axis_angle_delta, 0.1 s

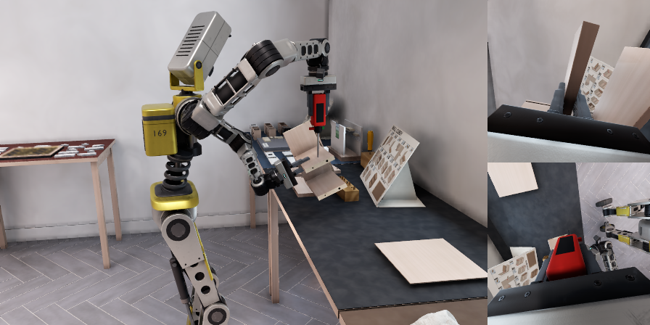R 460 -202 1220, 1 0 -100, -100 8 -1, 42. L 489 -34 1000, 90 -11 41, 40 -9 -91, 16. Base. Camera -107 -1569 1432, 21 94 -25, 97 -22 -3

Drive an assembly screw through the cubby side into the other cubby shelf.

right position: -0.1 0.0 0.2; rotation: 0.06 -1.00 -0.04 0.1; gripper: 3.2
left position: 0.4 0.4 0.6; rotation: -0.95 0.01 -0.31 8.0; gripper: 0.0
base: 0.0 0.0 0.0
